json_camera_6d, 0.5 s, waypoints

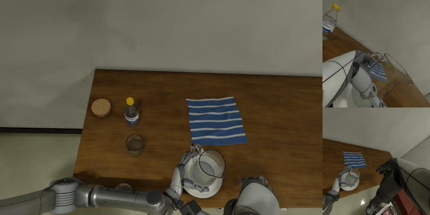R 152 209 446, -6 52 85, 70 -58 41, 104, tips 9 -10 133, 25 112 135, 7 113 135, -11 113 131. L 161 252 830, 92 -5 38, 25 84 -49, 104, tips 8 18 128, 25 -121 130, 6 -121 131, -11 -121 127. Camera 977, 6 -52 -85
{"right": {"position": [0.152, 0.209, 0.446], "rotation": [-0.711, -0.621, 0.331, 0.701, -0.583, 0.411], "gripper": 0.104, "thumb": [0.009, -0.010, 0.133], "index": [0.025, 0.112, 0.135], "middle": [0.007, 0.113, 0.135], "ring": [-0.011, 0.113, 0.131]}, "left": {"position": [0.161, 0.252, 0.830], "rotation": [0.296, -0.544, -0.785, 0.251, 0.838, -0.485], "gripper": 0.104, "thumb": [0.008, 0.018, 0.128], "index": [0.025, -0.121, 0.130], "middle": [0.006, -0.121, 0.131], "ring": [-0.011, -0.121, 0.127]}}

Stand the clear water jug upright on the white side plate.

{"right": {"position": [0.152, 0.209, 0.446], "rotation": [-0.710, -0.621, 0.332, 0.701, -0.584, 0.409], "gripper": 0.104, "thumb": [0.009, -0.010, 0.133], "index": [0.025, 0.112, 0.135], "middle": [0.007, 0.113, 0.135], "ring": [-0.011, 0.113, 0.131]}, "left": {"position": [0.110, 0.212, 0.665], "rotation": [0.290, -0.545, -0.787, 0.251, 0.837, -0.487], "gripper": 0.104, "thumb": [0.008, 0.018, 0.128], "index": [0.025, -0.121, 0.130], "middle": [0.006, -0.121, 0.131], "ring": [-0.011, -0.121, 0.128]}}
